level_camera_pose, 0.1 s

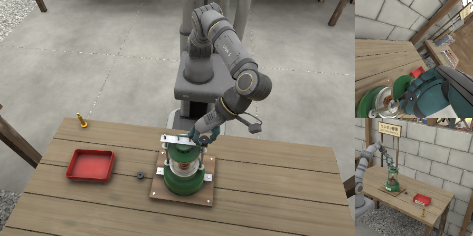R 66 575 350, 0 100 0, -98 0 -19, 18, tips 17 23 104, 18 53 104, 3 54 104. Base. Camera 868, -2 80 60, 100 2 0
R516644337500600500402500481018t500500500i500500500m500500500 B500500500

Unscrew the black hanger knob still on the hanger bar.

R517644338500600500433500426000t495516495i500490497m500495498
